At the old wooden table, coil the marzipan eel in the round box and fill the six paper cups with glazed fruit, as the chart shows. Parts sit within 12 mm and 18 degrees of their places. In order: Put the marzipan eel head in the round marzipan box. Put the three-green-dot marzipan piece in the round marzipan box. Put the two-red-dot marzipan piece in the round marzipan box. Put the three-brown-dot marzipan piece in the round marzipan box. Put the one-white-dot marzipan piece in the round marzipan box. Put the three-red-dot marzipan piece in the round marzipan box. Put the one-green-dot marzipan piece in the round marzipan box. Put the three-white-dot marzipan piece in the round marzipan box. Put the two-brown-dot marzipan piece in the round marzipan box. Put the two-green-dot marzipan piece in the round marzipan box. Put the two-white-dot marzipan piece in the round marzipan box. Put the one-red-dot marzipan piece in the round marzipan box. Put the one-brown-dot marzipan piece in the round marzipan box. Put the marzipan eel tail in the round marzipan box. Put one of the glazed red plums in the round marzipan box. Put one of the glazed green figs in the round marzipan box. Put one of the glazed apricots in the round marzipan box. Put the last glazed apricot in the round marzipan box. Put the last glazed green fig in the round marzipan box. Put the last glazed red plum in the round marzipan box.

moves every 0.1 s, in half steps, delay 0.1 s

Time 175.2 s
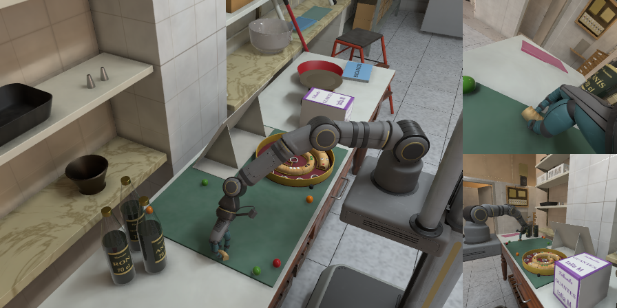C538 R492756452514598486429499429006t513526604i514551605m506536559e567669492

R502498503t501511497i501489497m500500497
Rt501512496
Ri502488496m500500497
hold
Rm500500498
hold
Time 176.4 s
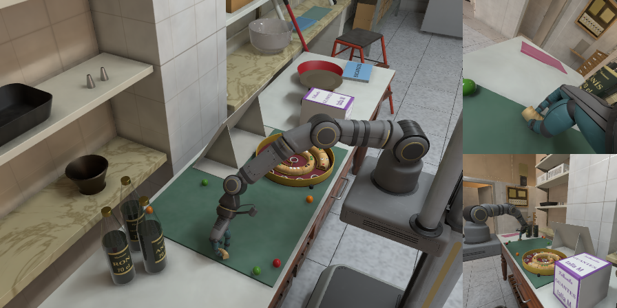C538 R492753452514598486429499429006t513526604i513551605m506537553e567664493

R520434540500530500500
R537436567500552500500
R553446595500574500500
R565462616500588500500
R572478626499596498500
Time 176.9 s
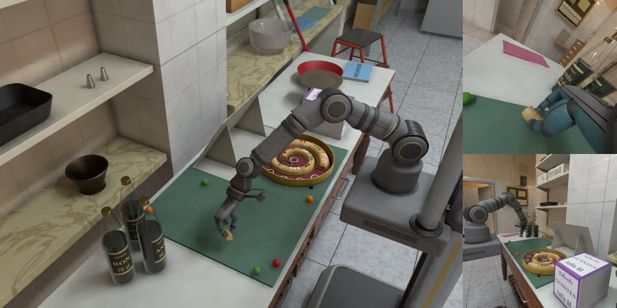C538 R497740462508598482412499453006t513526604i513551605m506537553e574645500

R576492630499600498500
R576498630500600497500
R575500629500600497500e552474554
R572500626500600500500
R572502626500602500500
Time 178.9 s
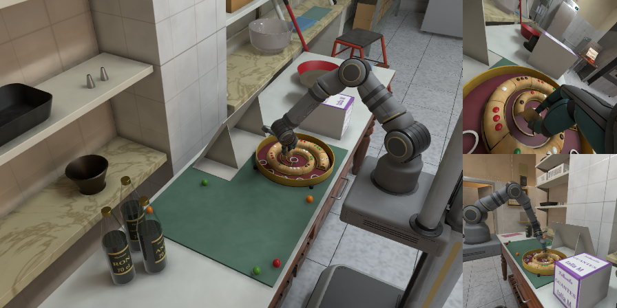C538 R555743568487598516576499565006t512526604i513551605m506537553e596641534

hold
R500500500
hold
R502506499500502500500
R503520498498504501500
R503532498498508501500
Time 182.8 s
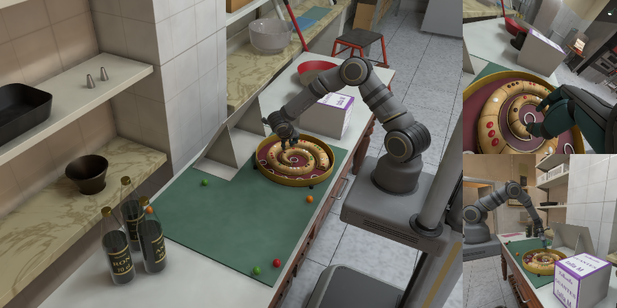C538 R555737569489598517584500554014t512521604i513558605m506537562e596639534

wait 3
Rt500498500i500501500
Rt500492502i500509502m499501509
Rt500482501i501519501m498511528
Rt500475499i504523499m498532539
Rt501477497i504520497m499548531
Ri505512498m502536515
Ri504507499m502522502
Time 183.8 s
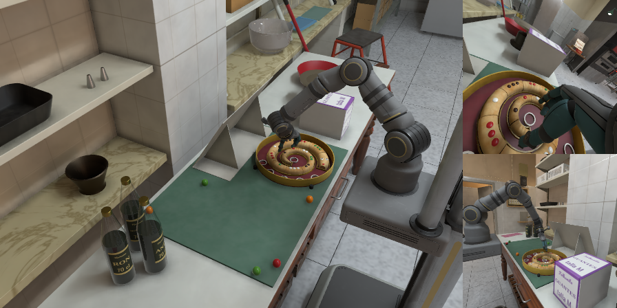C538 R555737569489598517584500554065t512497605i516583606m503565603e596639534

Rm501511499
hold
R500500500t500505502i500498501m500498500
R499500488499494498500t500513502i500493501m500490500
R496500471499484498500t500516501i500488500m500488500
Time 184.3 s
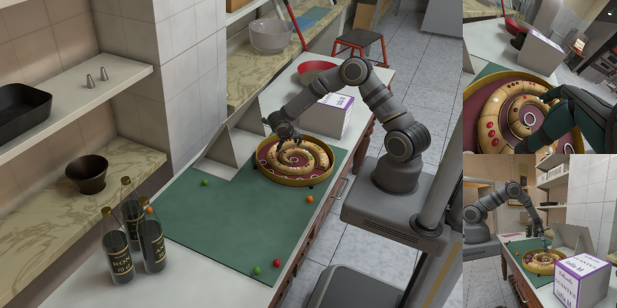C538 R555737569489598517584500554081t513492604i520587605m505587605e596639533

R491500440496464498500i500489500m500488500
R486498406496444498500t500508499i500490499m500488500
R482498377495426496500t500510500i500488500m500488500
R480498361496418495500i500489500m500490500
R478500355497414492500i500495500m500495500e498470457
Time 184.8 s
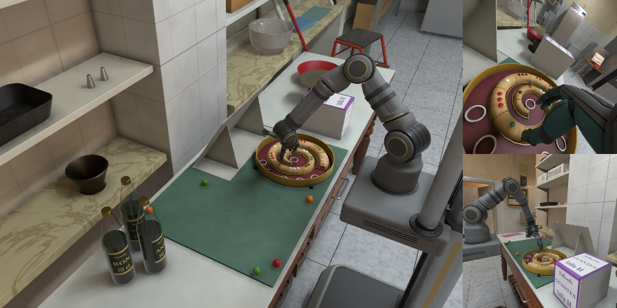C538 R552737550485598510557500582043t513511605i520568605m505567605e597631525

R478500352497412492500t499500500i501500500m501500500
R478500352497412492500t500504499i500498499m500498499
R477500351498412494500t500500499i501500500m500499500
R477500351500412493500t500505499i500497500m500497500
R476498352500412493500t500500501i500500501m500500501
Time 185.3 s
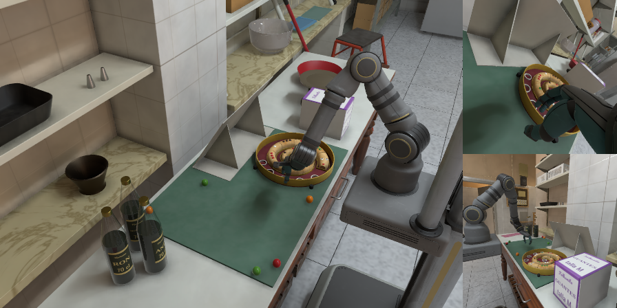C538 R547737516488599499492500600035t513516604i520564605m505563605e594627515

R476498352500412493500t500503500i500499500m500499500e480502465
R476500352501412494500t500499500m500501500e475508469
R477504351504412495500e469516471
R477508351504412495500
R477516351505412496500
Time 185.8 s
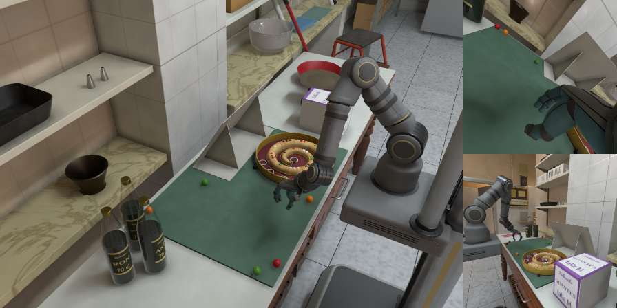C538 R542738481496600496429500571033t513517604i520563605m505563605e588629507

R476522352505412496500m500499500
R477528358506416498500
R479530367504420499500
R483526396503438500500e466540470
R488518429500456500500
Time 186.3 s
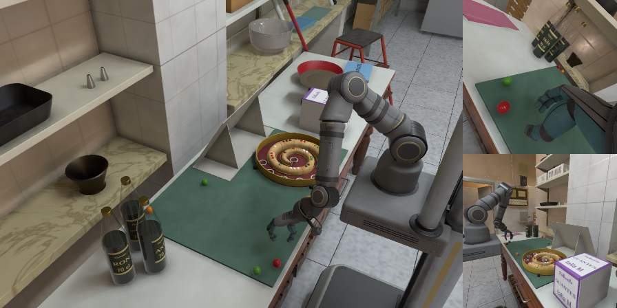C538 R537743449500600500401500512033t513516604i520563605m505562605e578638497

R491510464500476500500
hold
hold
hold
hold
hold
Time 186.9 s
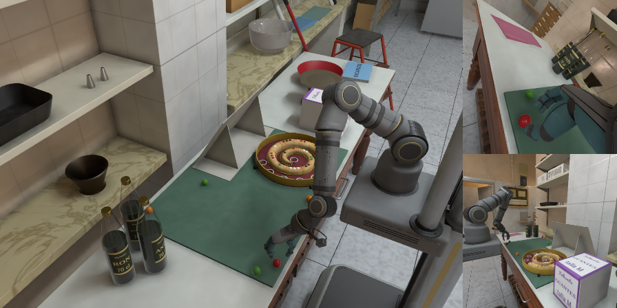C538 R536745442500600500400500497033t513516604i520563605m505562605e577640496

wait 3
R496508505
R493518508
R490532507
R492538506
R495538504
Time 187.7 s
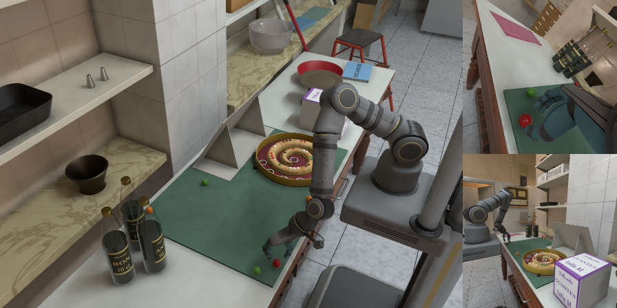C538 R535750443500600500400500497033t513516604i520563605m505562605e575644496

R498534504t500502500i500498500m500497500
R500524503t500504500i500496500m500495500
R501516502i500496500m500495500
Rt500504500i500496500m500495500
R501502502t500503500i500496500m500495500
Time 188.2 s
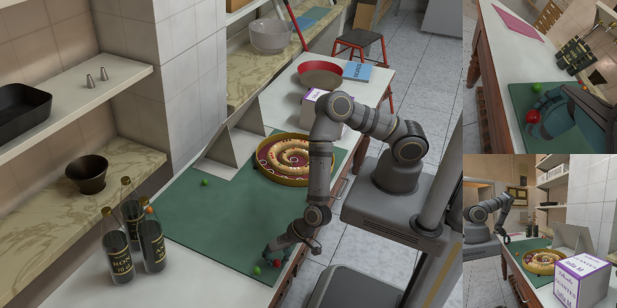C538 R534756443500600500400500498025t513520604i520558605m505557605e572648495

Rt500503500i500496500m500495500
Rt500499500i500496500m500499500
Ri500495500
Rt500503500i499500500m500498499
Rt501509498i499499499m500496498
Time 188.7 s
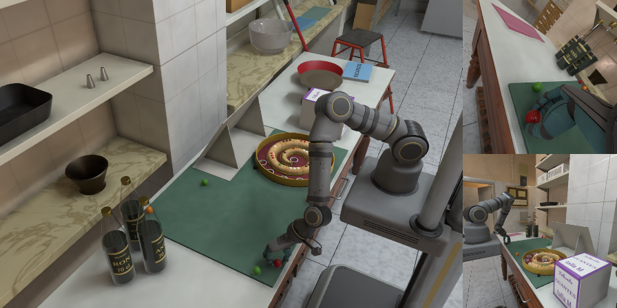C538 R534756443500600500400500498022t513520604i520554606m505554605e572648495

Rt500506499i500501499m500497499
R500496503t500505499i500498499
R500490503t500505499m500496499
R501476502t500506499i499497500
R500460503
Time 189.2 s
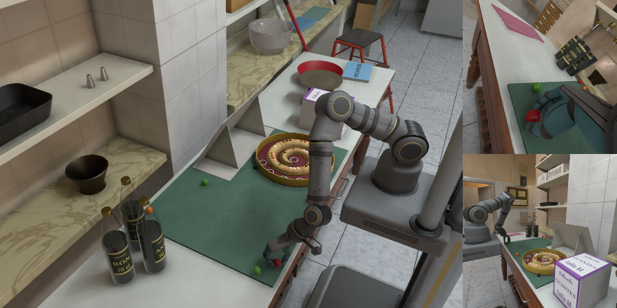C538 R534754443500600500400500497020t513522604i520555605m505553605e573647495

R501446514500504500500e523460518
R502438530500508500500
R502438563500518500500t500507499i500497499
R503442595500526500500
R504454624500534500500t500508498m500495498
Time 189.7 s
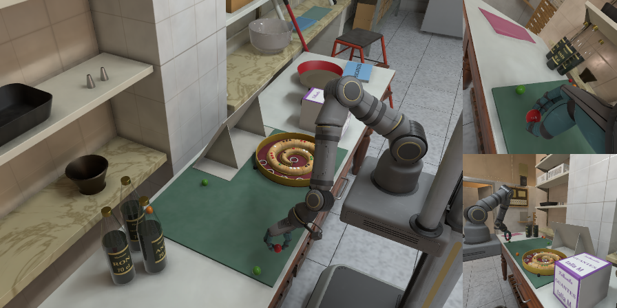C538 R534742452500600500400500507020t513522605i520555605m505553605e581635501

R504468641500538500500
R504484648500540500500e552464547
R504494651499542498500t500508498e543476545
R504498651500542500500e538482542
R504500651502542499500e536486536
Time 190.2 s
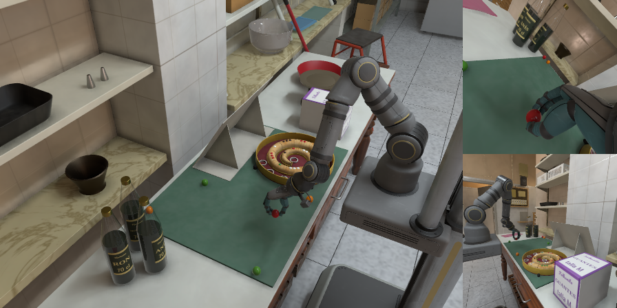C538 R535737485500600499407500537020t513522604i520555605m506553605e593627512

R504500651502542499500e532490534
R506502650502542499500e529494533
R506502650500540500500e523500535
R504508648500540500500
R503514649500542500500
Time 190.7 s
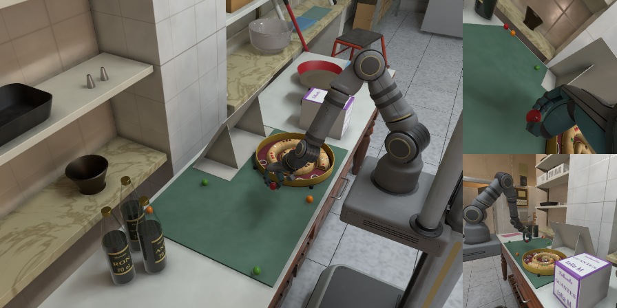C538 R536738519500600499424501565020t513522604i520555605m506553605e599626520

R504520648500542500500
R504522641502540499500
R503522629503536500500
R502518598503526500500e498528534
R503512568501518502500
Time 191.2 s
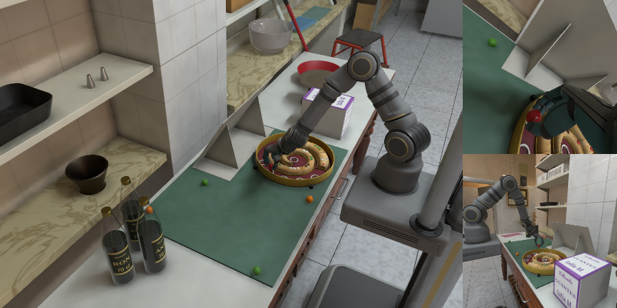C538 R537743549500600500446500584020t513522604i520555605m506553605e599632528

R502506533
R501502514500504500500
hold
hold
hold
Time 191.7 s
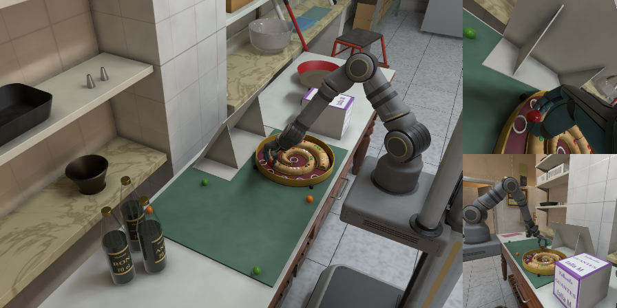C538 R537744553500600500449500586020t513522604i520555605m506553605e599633530

hold
hold
R499500498
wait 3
R502510499
R502522499
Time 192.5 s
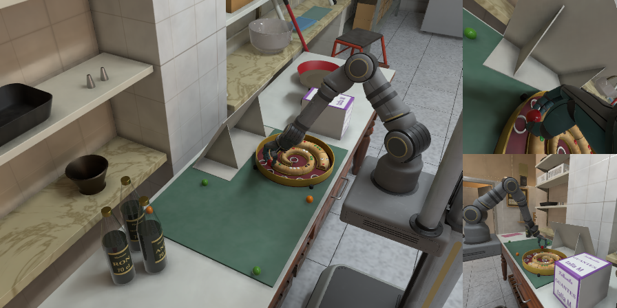C538 R537745553500600500449500586020t513522604i520555605m506553605e598634530

R503534500
R501538502
R501536502
R500530500
R500520500
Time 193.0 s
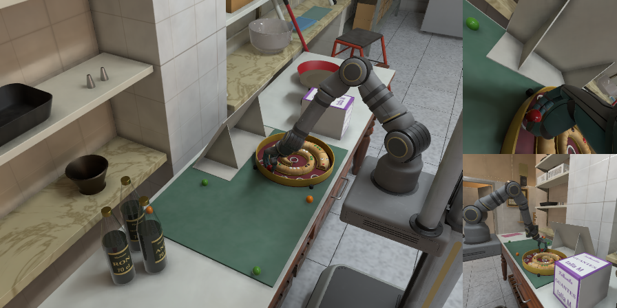C538 R537752553500600499449500586020t513522604i520555605m506553605e596638532

R500512500
hold
hold
hold
Rt500506499m500496499
Rt500502500i500499500m500499500
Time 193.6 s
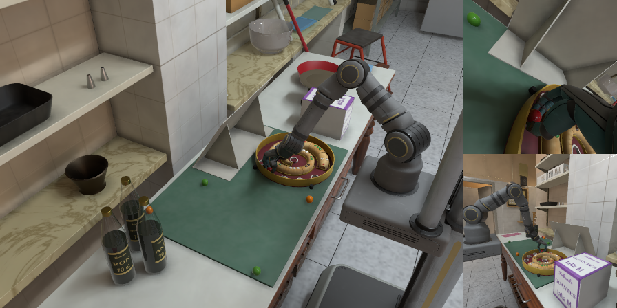C538 R537754553500600500449500586020t513522604i520555605m506553605e595640533

Rt500499500i500501500m500501500
Rt500499500i500502500m500501500
Rt500498500i500502500m500502500
Rt500498500i500503500m500503500
Rt500495500i500505500m500507500
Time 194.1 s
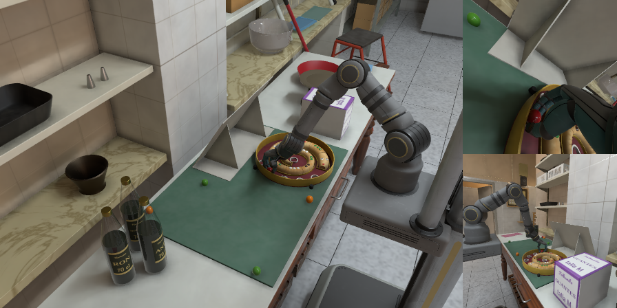C538 R537754553500600500449500586025t513519605i520557605m506556606e595640533

Rt500497500
Ri500503500
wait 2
R501498502
R501492502
R500480500
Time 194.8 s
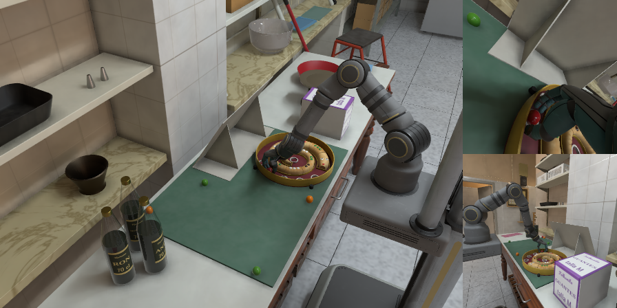C538 R537754553500600500449500586033t513516605i520562605m506562606e595640533

R499466498500498500500i500501500
R498452487500492500500
R496446471500480500500
R491444434500458500500
R487448401500436500500e531454468
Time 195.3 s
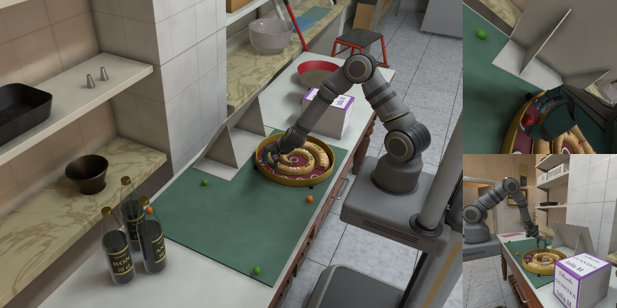C538 R536744547500600500439500579034t513516605i520563605m506562606e599632528

R483460369500416500500e527462473
R481474353500404500500e519476481
R478486342499400498500e506490491
R477494341499398498500e494504499
R477498341499396498500e482514503
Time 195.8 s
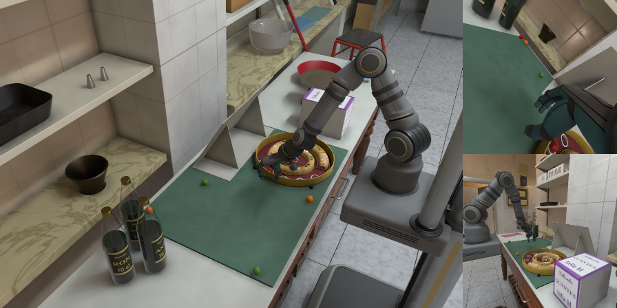C538 R532738515500600501402500520034t513516605i520563605m506562606e602626524

R479500339500396500500
R478500338498396501500
R478502338497396500500
R477506341497396500500
R477510341499396498500
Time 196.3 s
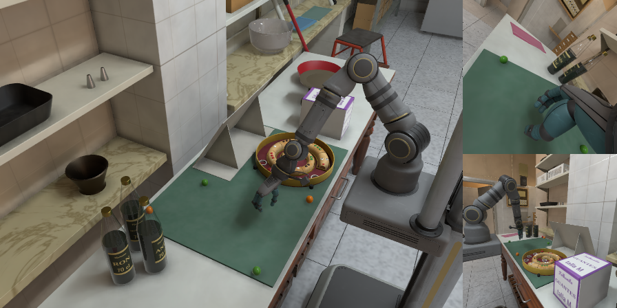C538 R527738478500600501418501442034t513516605i520563605m506562606e592632520

R476518339498396501500
R477526341498398501500
R479530349498404501500
R482530364500412500500
R487526398500434500500
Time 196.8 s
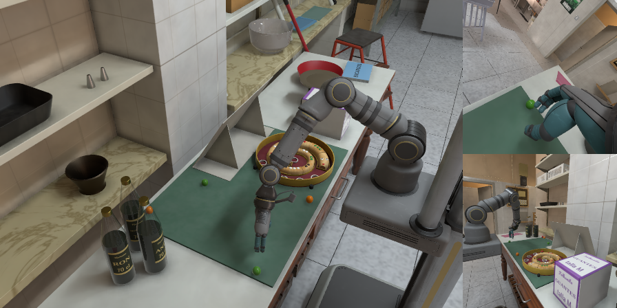C538 R522743443500600501483501402034t513516605i520563605m506562606e574648505

R492518432500456500500
R498510467498478501500
R501502487498490501500
hold
hold
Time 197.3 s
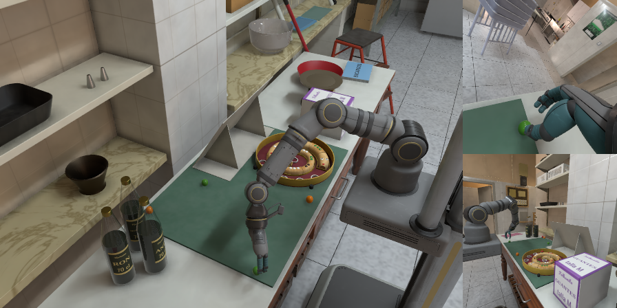C538 R521746434500600500503500400034t513516605i520563605m506562606e570656499

hold
hold
hold
R500498503
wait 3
R495508506
R490518510499502498500
R487530509
R489534508
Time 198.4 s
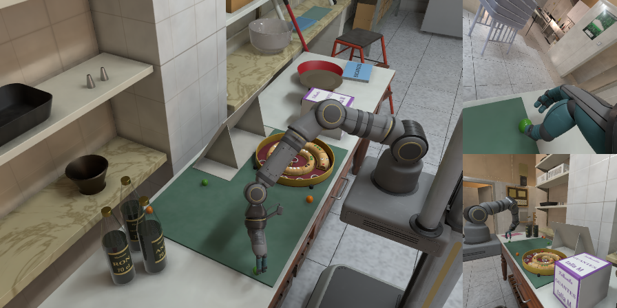C538 R520748435500600500503500400034t513516605i520563605m506562606e569659499

R494534505
R497530502t500503500i500497500m500496500
R500524500t500505500i500495500m500494500
R500516503t500505500i500495500m500494500
Rt500505500i500495500m500494500
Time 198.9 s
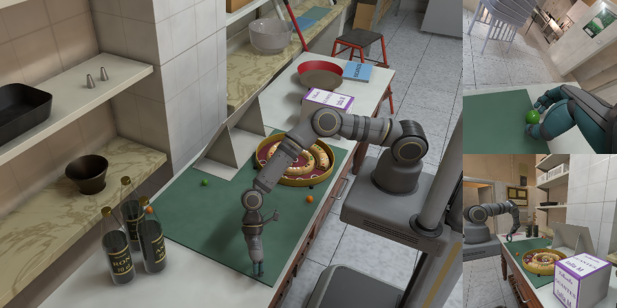C538 R518755436501600500502500400026t513519605i520559605m506558606e567664498

Rt500505500i500495500m500494500
R501498502t500499500i500495500m500499499
Rt500501500i500499500m500498499
Rt500506498i499499499m499496498
Rt501512497i499498499m499494498
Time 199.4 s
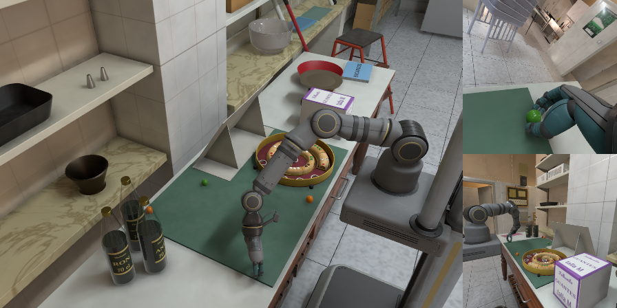C538 R518756436501600500502500400022t513520605i520555606m506554606e567664498

Ri499497499
Rt500509498
R501496502
R501490502i500496499
R501474502e505478496
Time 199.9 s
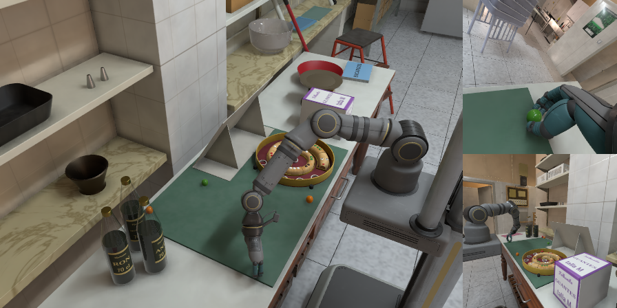C538 R518756436501600500502500400020t513522604i520555605m505554605e567664498

R502460503
R507446512498502501500
R515438527498508501500
R530436555500516500500
R547440584500524500500
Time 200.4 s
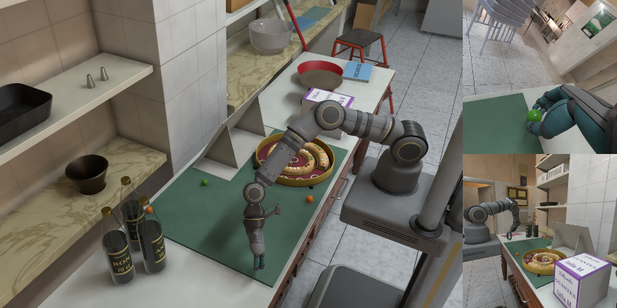C538 R520746439500600499499499400020t513522604i520555605m505554605e572652503

R563454610499530498500
R572470626499534498500
R576486630500536497500
R577494632500536497500
R577500632500536497500
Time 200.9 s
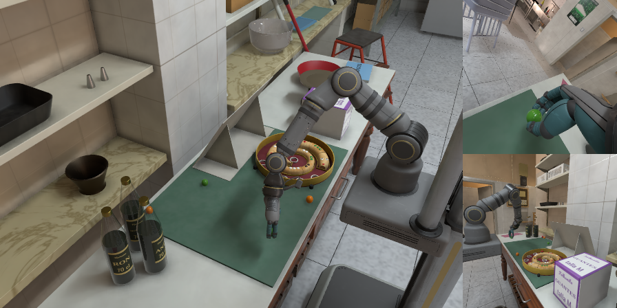C538 R534738464500600499475499403019t513522604i520555605m505554605e589636523

R577500632500536497500
R577502632500536500500
R577500632500536500500
R577500632500536500500
R576500630500536497500e607482524
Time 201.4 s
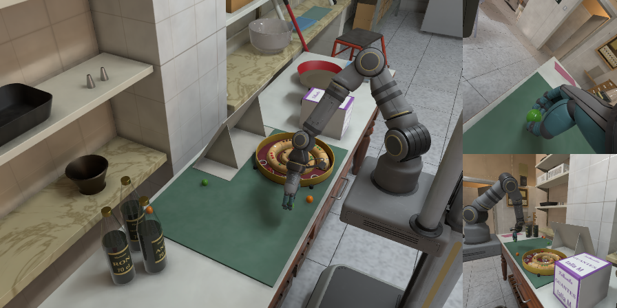C538 R552738494499600499448499414019t513522604i520555605m505554605e614632537

R576506630500536497500e599488514
R574510632500536497500e593494509
R576516630500536500500e589502509
R575520629500536500500e579508509
R570522622500534500500e568514507
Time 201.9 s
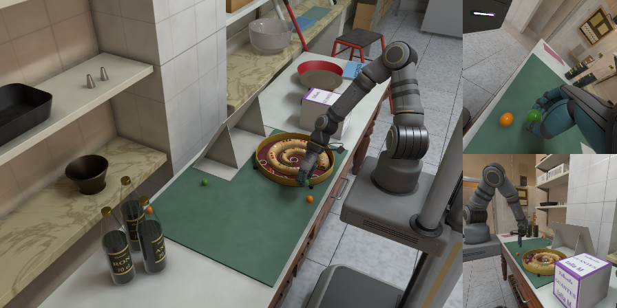C538 R569740523499600499426499433019t513522604i520555605m505554605e636631540

R563522613500532497500
R548520586500524497500
R534514557502516499500i499496499m501496499
R517508530502508499500
hold
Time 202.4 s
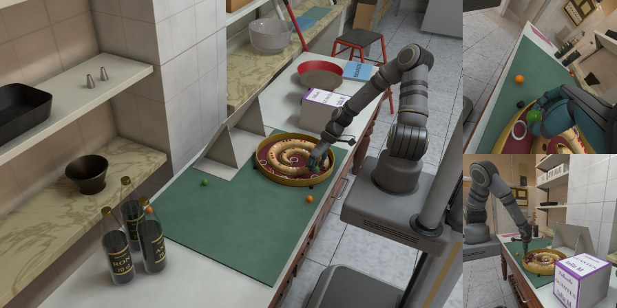C538 R581744543500600499414499449020t513522604i520555605m506554606e644634541

hold
R500500500
R500500500
hold
hold
R497500500
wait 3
R497510500
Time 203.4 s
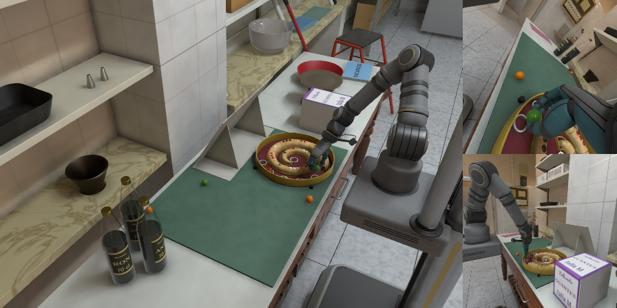C538 R581744544500600499414500449020t513522604i520555605m506554606e644634542

R497522500500502500500
R497534500
R500538500
R500536500
R500530500
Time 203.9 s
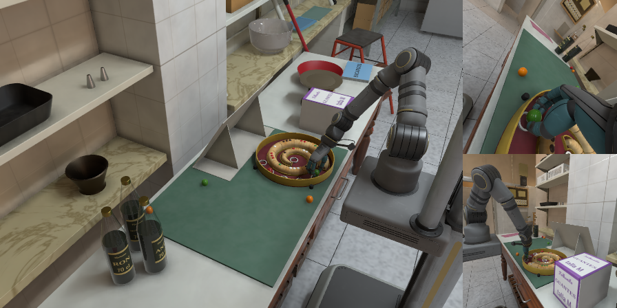C538 R581751544500600499414500450020t513522604i520555605m506554606e644640546

R498520501
R498514501
hold
R500502500
hold
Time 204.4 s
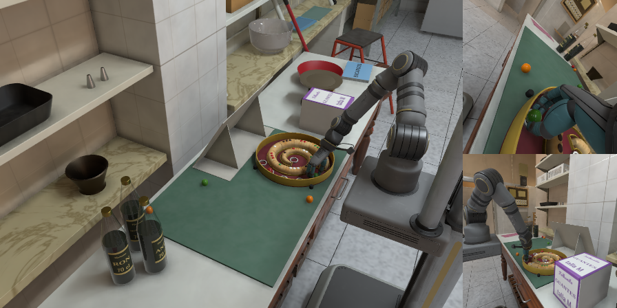C538 R581754544500600499413500450020t513522604i520555605m506554606e643642548

hold
Rt500504499i500498499m500498499
Rt500499500i500499500m500499500
Ri500501500m500501500
Rt500499500i500502500m500502500
Rt500499500i500503500m500503500
Rt500498500i500503500m500504500
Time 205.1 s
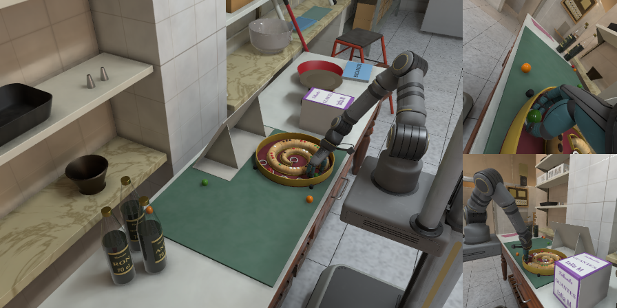C538 R581754544500600500413500450023t512520604i520556605m506555605e643642548

Rt500495500i500505500m500509500
Rt500497500m500509500
Rm499505500
Rm499500500
R498498501
